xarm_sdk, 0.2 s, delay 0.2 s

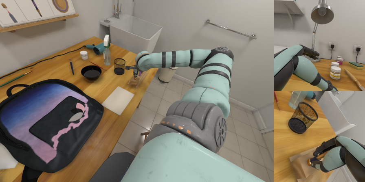R 390 -522 91, -1 0 -100, 59 -80 -1, 10, tips 11 29 104, 21 51 105, 5 52 105. L 342 449 119, 74 -52 -43, -67 -62 -41, 81, tips 13 10 103, 18 -89 104, 3 -89 105. Base. Head -55 43. Camera 153 -67 531, 26 -60 -76, -80 -57 18
right.set_servo_cartesian([389.8, -521.9, 90.7, -179.6, 0.2, 36.5])
right.set_gripper_position(110)
right.move_thumb(11.4, 28.5, 104.4)
right.move_index(20.8, 51.1, 105.2)
right.move_middle(5.3, 52.1, 105.0)
left.set_servo_cartesian([342.3, 449.4, 118.9, -136.6, -53.6, -84.8])
left.set_gripper_position(850)
left.move_thumb(12.7, 10.3, 103.3)
left.move_index(17.8, -89.0, 104.3)
left.move_middle(3.4, -89.5, 105.3)
base.move(0.0, 0.0, 0.0)
head.move(-55.0, 42.9)

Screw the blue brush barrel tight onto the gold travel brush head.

right.set_servo_cartesian([387.7, -522.8, 90.8, -179.7, -0.1, 83.3])
right.set_gripper_position(187)
right.move_thumb(11.5, 24.7, 104.4)
right.move_index(20.8, 54.6, 105.2)
right.move_middle(5.4, 55.1, 105.0)
left.set_servo_cartesian([340.9, 448.7, 119.5, -136.5, -53.5, -84.8])
base.move(0.1, 0.0, 0.0)
